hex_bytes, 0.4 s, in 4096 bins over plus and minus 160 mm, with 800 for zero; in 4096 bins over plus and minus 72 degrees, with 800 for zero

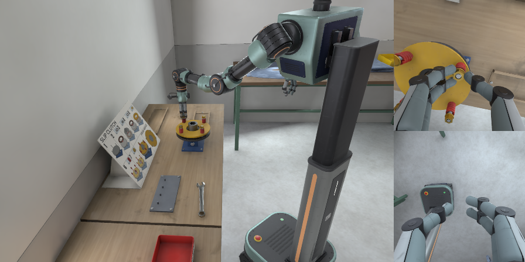R 538 659 1567, 0 100 0, 79 0 61, 22, tips 0 -20 145, 12 19 146, -12 19 147. L -106 697 1394, 1 100 -7, -5 7 100, 12, tips 0 17 146, 12 -14 148, -12 -12 147. Base. Camera 1699, -2 50 87, 100 4 0

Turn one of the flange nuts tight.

800800800800800800D39800800800800800800800800800800800800800800800F8C8007BA7EF80081A7F58008337F2800800800
